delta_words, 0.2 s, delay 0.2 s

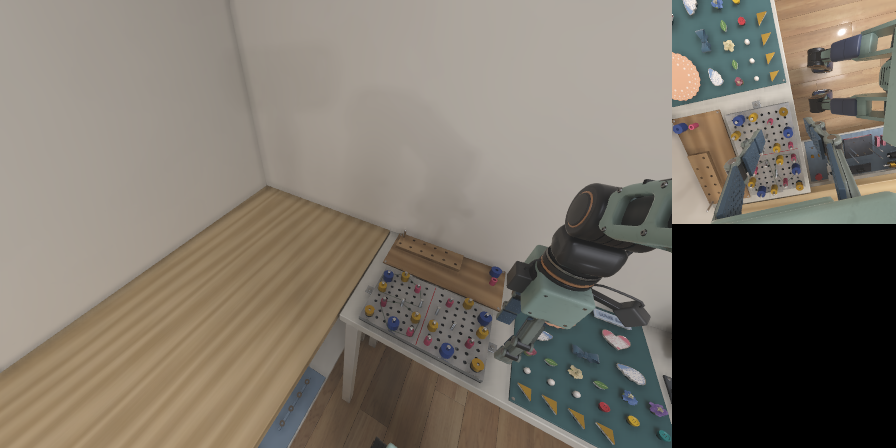R 314 470 225, 0 100 0, -46 0 -89, 70. Base. Camera 647, 0 66 75, 100 0 0

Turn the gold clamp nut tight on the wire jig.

done
